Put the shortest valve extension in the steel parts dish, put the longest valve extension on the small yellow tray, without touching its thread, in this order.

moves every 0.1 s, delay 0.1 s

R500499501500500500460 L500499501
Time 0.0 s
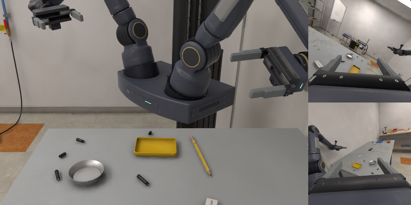C525 R432537476557507418418510444110e441488572 L550553401401507485483461590110e574494454

R504502496502500501460
R511507487504500502460
R520514477508501503500
R529521470511503504460
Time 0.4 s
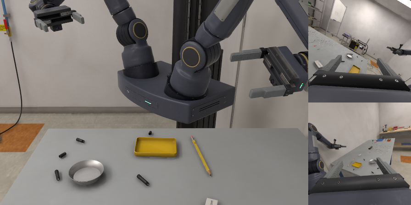C525 R435539471557511418418511444097e441488571 L550553401401507485483461590110e574494454

R536524467512504505460
R538526468513505506460
R538528471513507506466
R539529473512508506500
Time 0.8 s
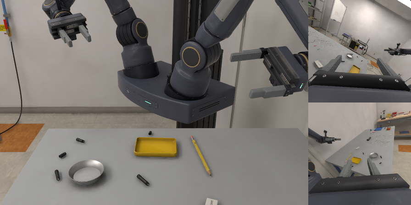C525 R450550457550530419414514452040e443487566 L550553400401507485483461590110e574494454

R539529475512509507500
R539530477512510507500
R538529480511511506500
R535528482510511505500e512501470
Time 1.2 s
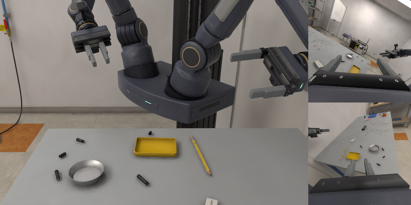C525 R466563446536549420407513466027e446486557 L550553400401507485483461590110e574494454

R532527484509511505500e525498467
R531528486509511505500e545495465 L500499502
R529526488509510504500e560496467
R528527488509511504500e569500469
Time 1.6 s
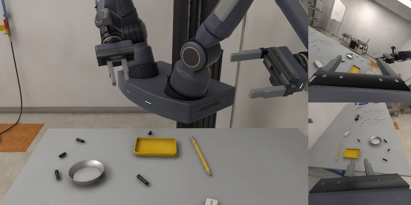C525 R480575439520561424402510483027e457486543 L550553400401507485483461590110e574494454

R530531486509514505500e577508468
R531536484510515505500
R530539484510516505500
R525539486509515504500e551527471
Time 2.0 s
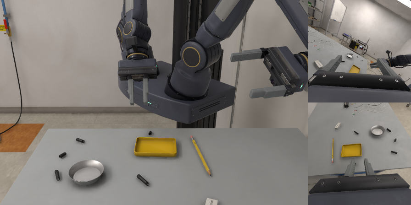C525 R492589432501573432400505504027e486489529 L550553401401507485483461590110e574494454

R516530491507511503500
R507522494504508501500
R505515497502504501500
R502508498
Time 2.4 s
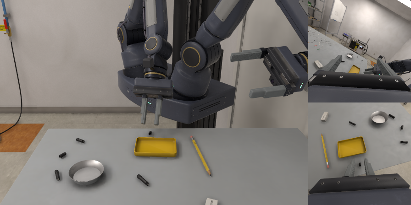C525 R499602428488579439402500519027e501498519 L550553401401507485483461590110e574494454

R501503500500500500500
hold
R500499501
hold
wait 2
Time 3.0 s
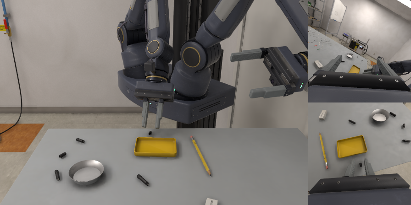C525 R499603427488579440402500519027e503500517 L550553401401507485483461590110e574494454

hold
hold
R500499502
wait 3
R499506500
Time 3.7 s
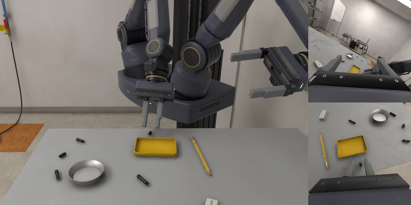C525 R499603427488579440402500519027e503500517 L550553401401507485483461590110e574494454

R498512499
R498513499
R499508500
R499504501
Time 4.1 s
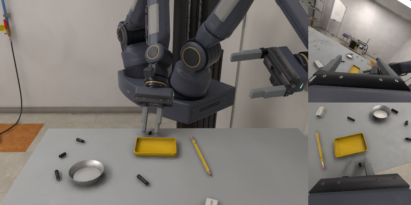C525 R499608427488579440402500519027e505503515 L550553401401507485483461590110e574494454

R499501501
hold
R500500501500500500473
hold
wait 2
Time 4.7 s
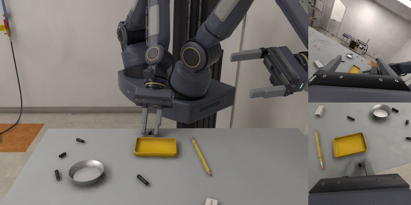C525 R499608427488579440402500519027e505503515 L550553401401507485483461590110e574494454

hold
hold
hold
hold
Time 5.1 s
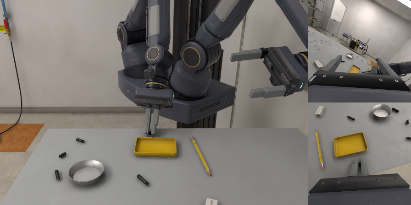C525 R499608427488579440402500519008e505503515 L550553401401507485483461590110e574494454

R498492499500499500500
R496484497
R491476489500496500500
R486474480500492500500
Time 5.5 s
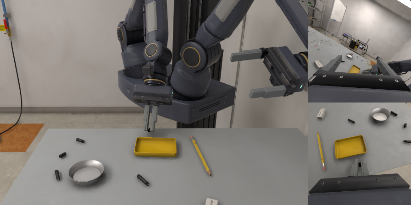C525 R498604426489579440402500518008e502501515 L550553401401507485483461590110e574494454

R477476470500489499500
R472480463500487499500
R469485460499487500500
R468490459499487500500
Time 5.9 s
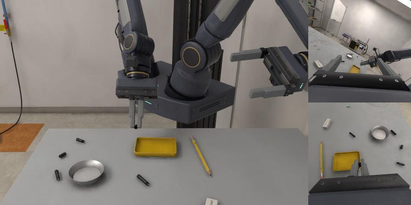C525 R488595412499579439400500502008e475501510 L550553401401507485483461590110e574494454

R468495459499487500500e446538480
R468498459499487500500e456544480
R469502459499487500500
R470506462499488500500
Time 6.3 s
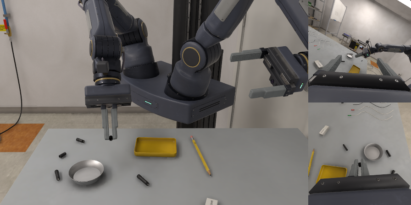C525 R474593394510579440402500483008e451517502 L550553400401507485483461590110e574494454

R474510468499490500500
R480512476499492500500
R489512486499494500500
R494511494
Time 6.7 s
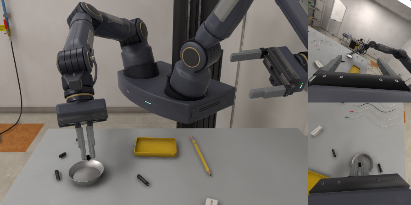C525 R464598381519579442405500469008e445538494 L550553400401507485483461590110e574494454

R498506499500499500500e500512496
R500501500e500508498
hold
hold
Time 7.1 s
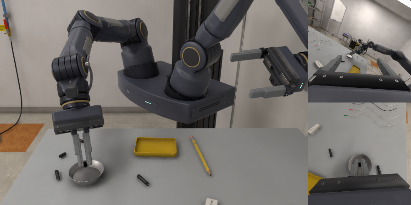C525 R463601380520579442406500467008e444544492 L550553401401507485483461590110e574494454

hold
hold
R501498502
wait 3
R500507501
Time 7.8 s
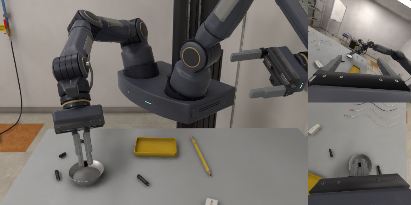C525 R463601380520579442405500467008e444544492 L550553401401507485483461590110e574494454

R500515501
R500515501
R500509501
R500504502
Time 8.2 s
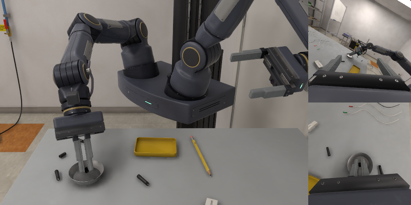C525 R463605380520579442405501467008e444546491 L550553400401507485483461590110e574494454

R500501502
hold
hold
R500499501500500501520
hold
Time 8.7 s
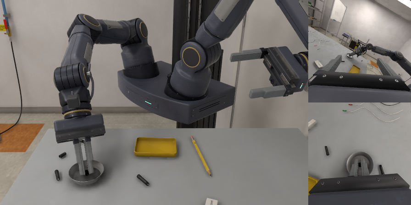C525 R463607380520579442405500467008e444547491 L550553401401507485483461590110e574494454

hold
hold
hold
hold
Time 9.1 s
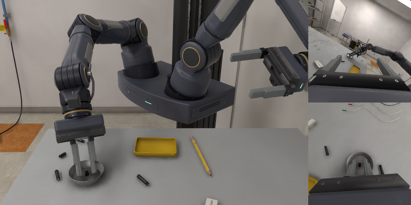C525 R463607380520579442405500467028e444547491 L550553401401507485483461590110e574494454

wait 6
R500499502
hold
hold
hold
R501492501
R503483501499499499500
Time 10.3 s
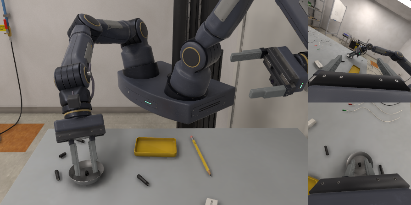C525 R463607380520579442405500467028e444547491 L550553401401507485483461590110e574494454

R511474501498496499500
R521471501497493498500
R537474499495490497500
R549485498494487497500
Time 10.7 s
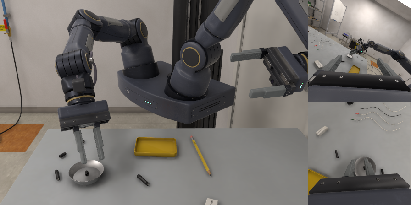C525 R469596379526576441408500461028e445543492 L550553401401507485483461590110e574494454

R553500497493485497500
R550510497493485496500
R538516499494488496500
R524517500496491497500
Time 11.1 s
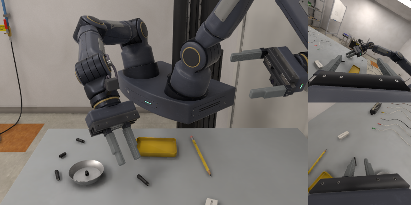C525 R491597378542569441418500442028e449547489 L550553400401507485483461590110e574494454

R510514501498495499500
R504511502
hold
hold
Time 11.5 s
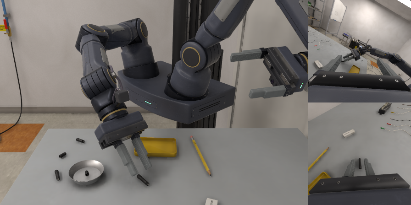C525 R495603378546567442422500437028e450554488 L550553401401507485483461590110e574494454

R500499501
hold
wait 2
R502504500
R503510498
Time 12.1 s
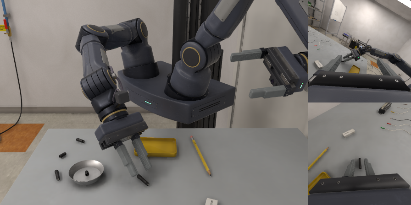C525 R495604377546567442422500438028e450554488 L550553401401507485483461590110e574494454

R503511499
R501507500
R500503501
hold
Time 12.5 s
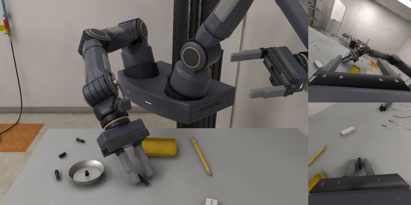C525 R496608377546567442422500437028e452557487 L550553400401507485483461590110e574494454

hold
R500499502499500500472
hold
hold
hold
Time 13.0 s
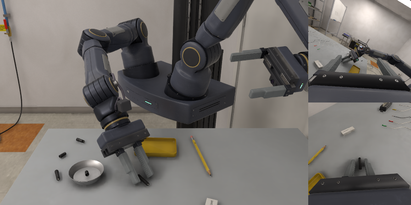C525 R496608377546567442422500438028e451558487 L550553401401507485483461590110e574494454

hold
hold
hold
hold
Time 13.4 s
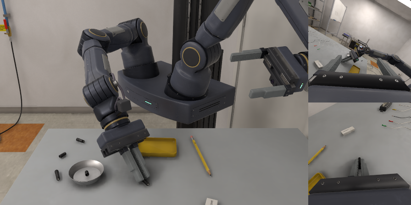C525 R496608377546567442422500437007e451558487 L550553401401507485483461590110e574494454

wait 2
R501492502
R501484505
R503476512
R505474522
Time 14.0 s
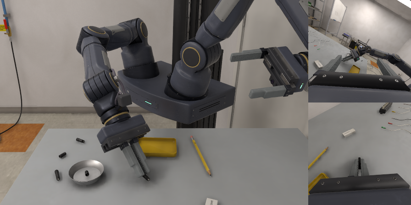C525 R496604378546567442422499438007e451555487 L550553400401507485483461590110e574494454

R508476534
R510483543
R512493548501499499500
R512502547
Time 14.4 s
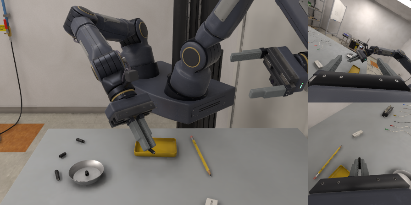C525 R500595392546567441422499438007e440541495 L550553401401507485483461590110e574494454

R510509540
R507512530
R505513518
R502511510
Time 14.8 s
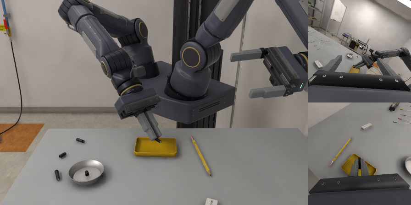C525 R504600407547567442422500437007e436531501 L550553401401507485483461590110e574494454

R501506504
hold
hold
hold
R501505501
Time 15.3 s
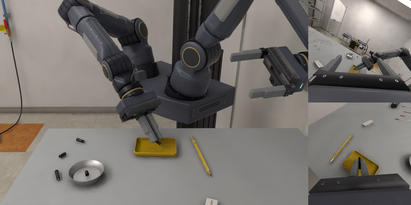C525 R504602408547567443422500437007e436531502 L550553400401507485483461590110e574494454

R501511501
R500511501
R500507501
R500503502
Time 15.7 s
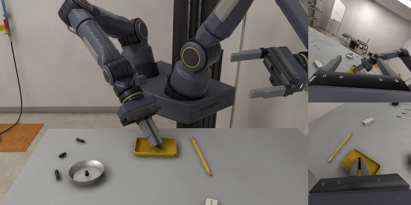C525 R504606408547567443422501437007e436533501 L550553400401507485483461590110e574494454

hold
R500499501
hold
R500499501500500500520
hold
